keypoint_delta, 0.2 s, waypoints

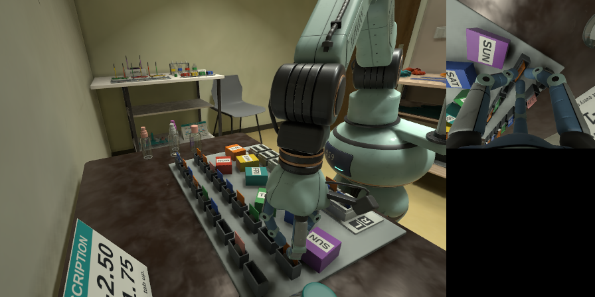R 107 305 290, 0 100 0, -90 0 -43, 13, tips 0 -13 147, 13 8 147, -13 7 147. Base. Camera 376, -1 40 92, 100 3 0

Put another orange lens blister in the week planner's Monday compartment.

R500507500490500495509500504t500506500i495497500m505498500
